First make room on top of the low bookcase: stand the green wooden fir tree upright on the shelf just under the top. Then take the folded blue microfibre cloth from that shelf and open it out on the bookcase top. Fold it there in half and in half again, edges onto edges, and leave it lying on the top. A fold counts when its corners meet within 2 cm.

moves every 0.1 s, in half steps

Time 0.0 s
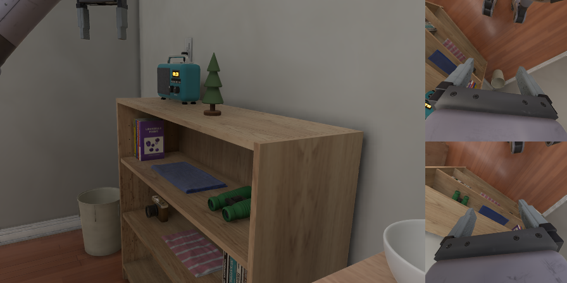C513 R430483471500600500403500524094e432459405 L346472490500600500403500525094e286447463

hold
R508504504502502498500
R520508509508508494500
R541518519516516488500
R563528528523524479500
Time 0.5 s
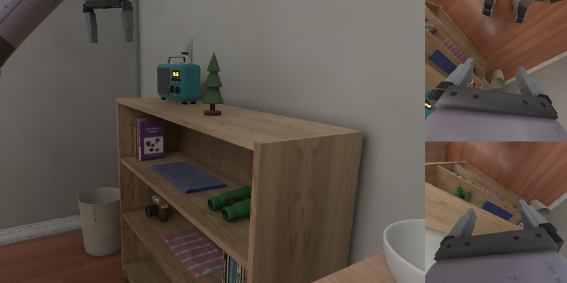C513 R435486473506600507405504532094e433460404 L346472490500600500403500525094e286447463

R585538537531530473500
R601542545537536467500
R609544547539540465500
R609542547541540465500
R605540543541538465500
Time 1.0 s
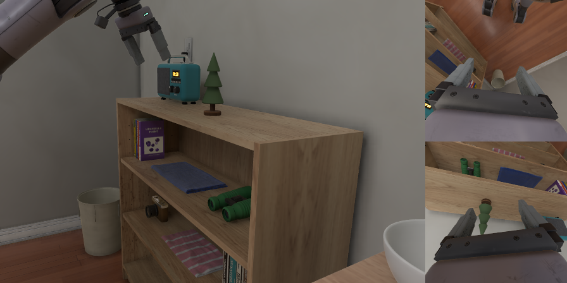C513 R462497485540586531424512564094e439468399 L346472490500600500403500525094e286447463

R601538541539538467500
R599536539537536467500
R597536537535536469500
R589532531533532471500
R577528528529528473500e511516530
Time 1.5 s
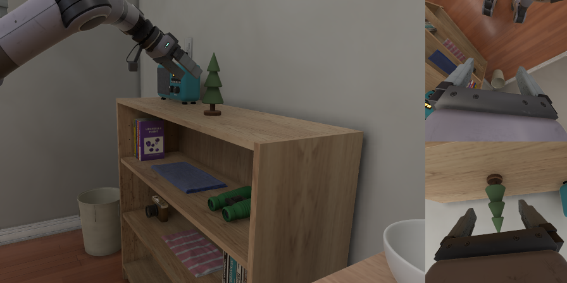C513 R486506494571560537451505587094e442473401 L346472490500600500403500525094e286447463

R559522520523522479500
R542514515518516485500
R524506507510508492500
hold
hold
